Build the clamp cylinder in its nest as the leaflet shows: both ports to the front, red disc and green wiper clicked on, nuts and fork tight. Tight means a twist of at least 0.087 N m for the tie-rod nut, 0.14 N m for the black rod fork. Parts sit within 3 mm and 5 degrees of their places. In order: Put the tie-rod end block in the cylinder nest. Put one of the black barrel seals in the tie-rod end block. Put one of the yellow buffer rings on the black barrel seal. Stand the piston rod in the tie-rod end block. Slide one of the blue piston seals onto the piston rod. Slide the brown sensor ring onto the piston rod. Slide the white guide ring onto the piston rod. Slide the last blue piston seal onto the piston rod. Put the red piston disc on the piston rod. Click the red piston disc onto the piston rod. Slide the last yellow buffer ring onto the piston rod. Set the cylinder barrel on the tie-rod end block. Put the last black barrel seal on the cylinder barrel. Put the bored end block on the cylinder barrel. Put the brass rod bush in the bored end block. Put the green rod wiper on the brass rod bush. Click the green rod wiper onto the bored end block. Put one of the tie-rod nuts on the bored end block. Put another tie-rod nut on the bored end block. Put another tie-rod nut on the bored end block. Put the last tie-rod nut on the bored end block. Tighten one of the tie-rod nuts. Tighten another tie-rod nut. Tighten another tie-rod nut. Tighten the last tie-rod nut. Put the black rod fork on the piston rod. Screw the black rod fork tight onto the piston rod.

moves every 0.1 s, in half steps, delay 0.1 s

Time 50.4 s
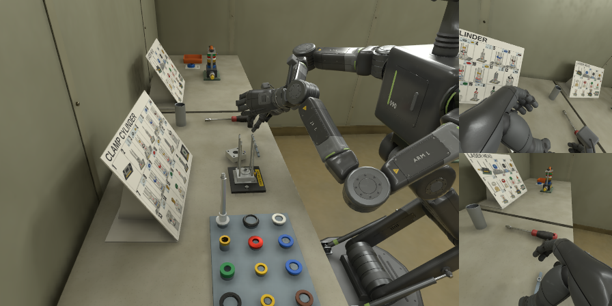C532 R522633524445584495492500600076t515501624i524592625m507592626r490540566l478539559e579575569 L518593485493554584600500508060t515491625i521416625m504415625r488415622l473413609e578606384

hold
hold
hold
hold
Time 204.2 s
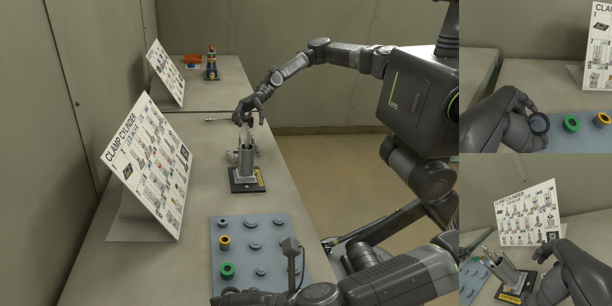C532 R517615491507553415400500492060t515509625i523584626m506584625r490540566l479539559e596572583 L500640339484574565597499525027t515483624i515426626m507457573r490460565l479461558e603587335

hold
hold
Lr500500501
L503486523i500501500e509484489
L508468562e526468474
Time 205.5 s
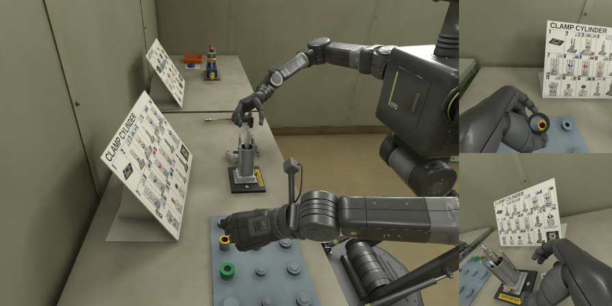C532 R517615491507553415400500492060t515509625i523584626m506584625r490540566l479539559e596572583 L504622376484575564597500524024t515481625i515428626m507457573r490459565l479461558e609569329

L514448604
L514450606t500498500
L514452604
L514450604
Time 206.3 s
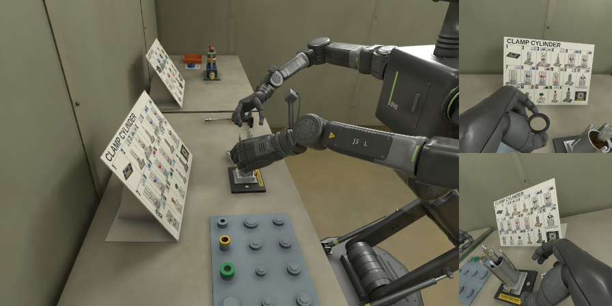C532 R517615491507553415400500492060t515509625i523584626m506584625r490540566l479539559e596572583 L508603419484575565597500524022t515480625i515429626m507457573r490459565l479461558e595557338

L515462608e445486557
Re496494498 L515466608e445484563
L514480600499500502500e449492563
L512498583e459498556
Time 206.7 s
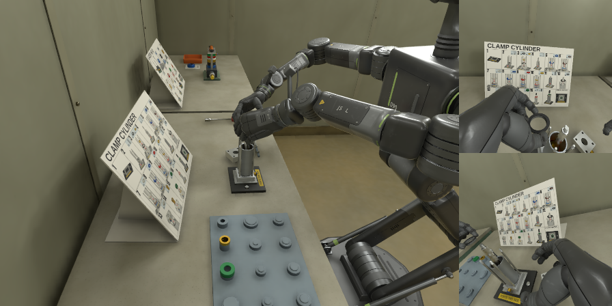C532 R517615492507553415400501492060t515509625i523584626m506584625r490540566l479539559e596572583 L511596441484575565597499524021t515479625i515430626m507457573r490459565l479461558e584554349

L511512557
L506504527
hold
hold
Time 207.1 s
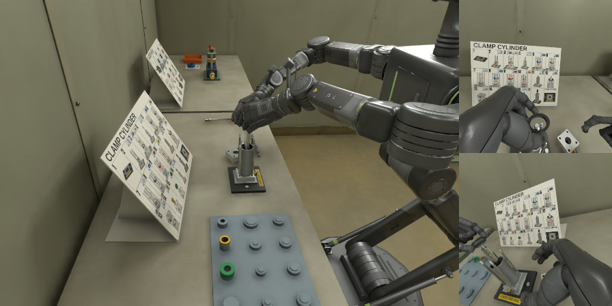C532 R517615492507553415400500492060t515509625i523584626m506584625r490540566l479539559e596571583 L512596454484575564597500524021t515479625i515430626m507457573r490459565l479461558e578554357

hold
L503498499
hold
hold
L502498496
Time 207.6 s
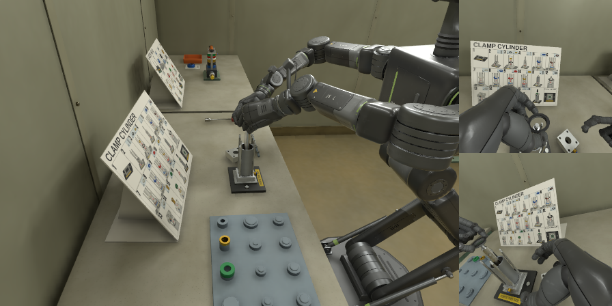C532 R517615492507553415400500492060t515509625i523584626m506584625r490540566l479539559e596571583 L512597454484575564597500524021t515479625i515430626m507457573r490459565l479461558e578555357

hold
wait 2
L504510495
L504524495503500499500
L504544495
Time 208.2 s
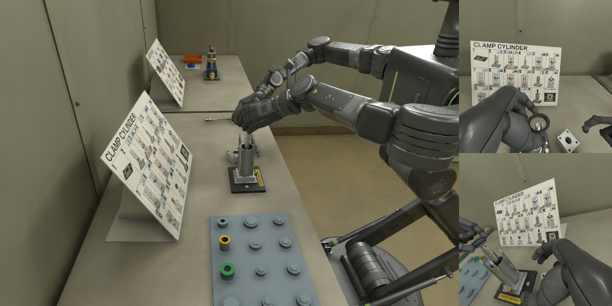C532 R517615492507553415400500492060t515509625i523584626m506584625r490540566l479539559e596571583 L512597453484575564597500524021t515479625i515430626m507457573r490459565l479461558e578555357

L502558496
L502568496e497538503
L503568499
L503544499i500502499
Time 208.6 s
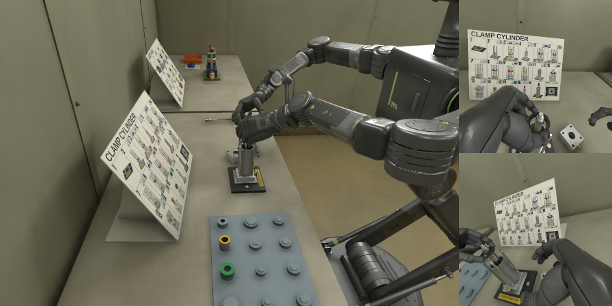C532 R517615492507553415400500492060t515509625i523584626m506584625r490540566l479539559e596571583 L512608453484574565597499524021t515479625i515429626m507457573r490459565l479461558e578562357

Li500498500m500500502r500500501l500500501
L503498499t500504500i500497500
hold
Li500497500
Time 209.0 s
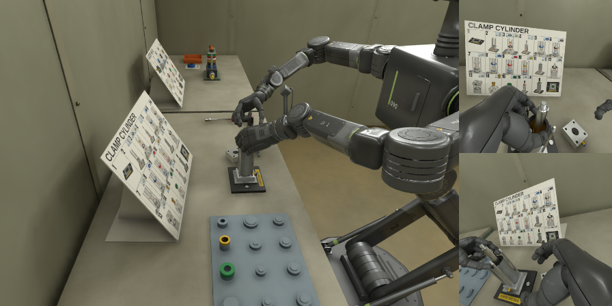C532 R517615492507553415400500492060t515509625i523584626m506584625r490540566l479539559e596571583 L512614453484574565597499524021t515479625i515429626m507457574r490460566l479461559e578566357

Li500497500
hold
Li500498500
L499498502
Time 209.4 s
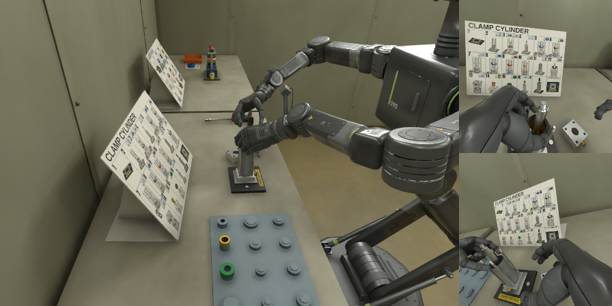C532 R517615492507553415400500492060t515509625i523584626m506584625r490540566l479539559e596571583 L512614453484574565597499524026t515482625i515425626m507457575r490459566l479461559e578566357

L496496505499500502500
hold
hold
L501498498500500500500
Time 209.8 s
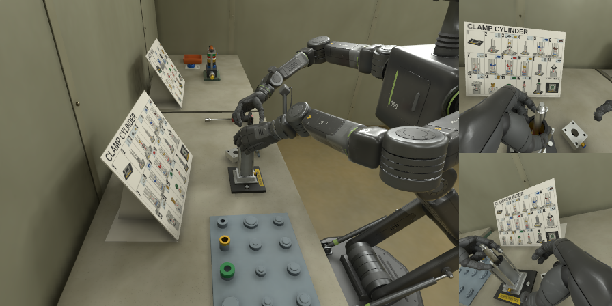C532 R517615492507553415400500492060t515509625i523584626m506584625r490540566l479539559e596571583 L512614454484574565597500524027t515482625i515424626m507457575r490459566l479461559e577566358

Lm499499500
hold
L502494501
L502488501
L502488501
L502494501
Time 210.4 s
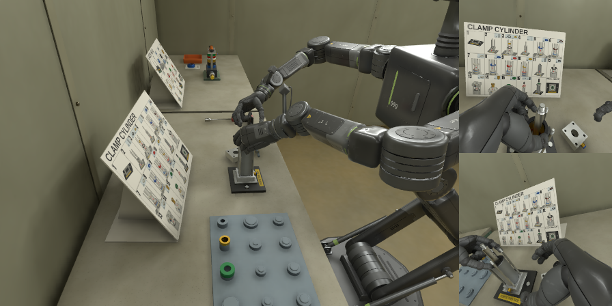C532 R517615492507553415400500492060t515509625i523584626m506584625r490540566l479539559e596571583 L511614454484574565597500524028t515482625i515424626m506456574r490459566l479461559e577566358

L502502501
L502506501
L503506499
hold
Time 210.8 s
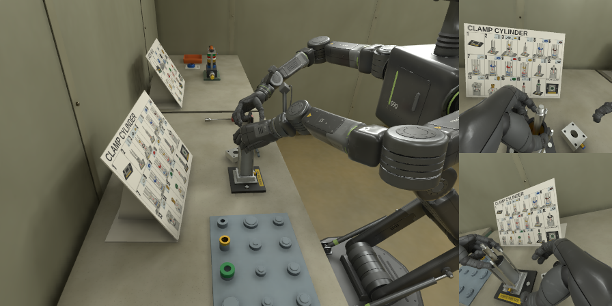C532 R517615492507553415400500492060t515509625i523584626m506584625r490540566l479539559e596571583 L511613454484574565597500524028t515482625i515424626m506456574r490459566l479461559e577566358

Lm501500500
hold
hold
L503500499501500498500m500501500
Lt500502500i500498500
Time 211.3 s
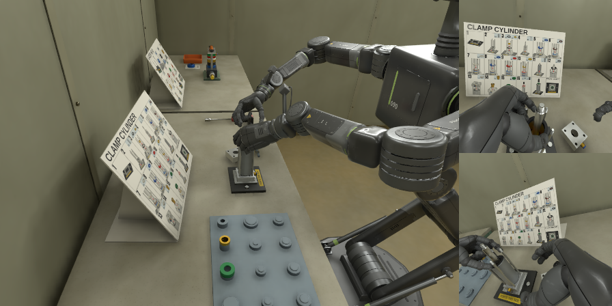C532 R517615492507553415400500492060t515509625i523584626m506584625r490540566l479539559e596571583 L511614454484574565597500524028t515482625i515424626m507456574r490459566l479461559e577566358

Lt500507500i500493500
hold
hold
hold
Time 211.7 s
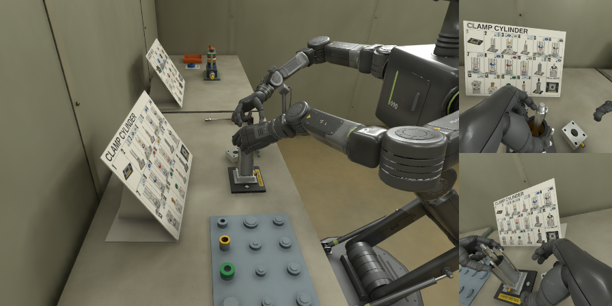C532 R517615492507553415400500492060t515509625i523584626m506584625r490540566l479539559e596571583 L511614454484574565597499524036t515488625i515418626m507457574r490459566l479461559e577566358

Lm499500500
hold
hold
Lm500499501
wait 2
R497502497506486507500i500501500m500501500 L504484469
R493506495509474515500t500499500 L507470438e531472452
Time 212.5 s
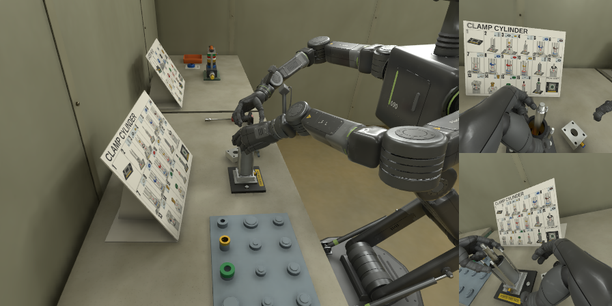C532 R517615492508553416400500491060t515509625i523584626m506584625r490540566l479539559e596571583 L512614454484574565597499524038t515490625i515417626m506456575r490459566l479461559e577566358

R492508494509468519500 L512462410504502502500e552468429
R492506492509468519500m500501500 L520470402510506502500i500499500m500500499
R492504494509466519500 L531492398518512503500
R494506493509466519500t500499500i500501500m500501500 L542520403527518503500t500501500
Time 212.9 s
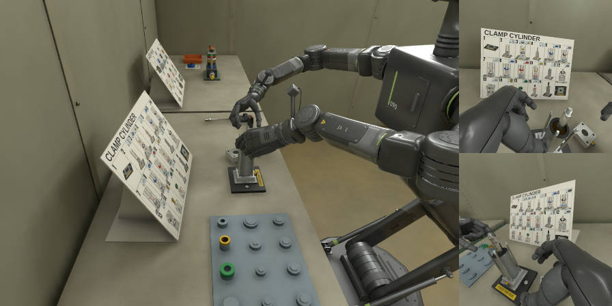C532 R516617491519560422406489469062t515509625i523585626m506585625r490540566l479539559e593578581 L514608437485571569598500522038t515490625i515417626m506456575r490459566l479461559e587562345

R492506494509468519500 L546538407533520505500
R492508494511468520500t500499500m500501500 L545540415533518505500
R491506496511468520500t500499500 L528524445523512503500
R493508497509468519500t500499500i500501500m500501500 L511504479
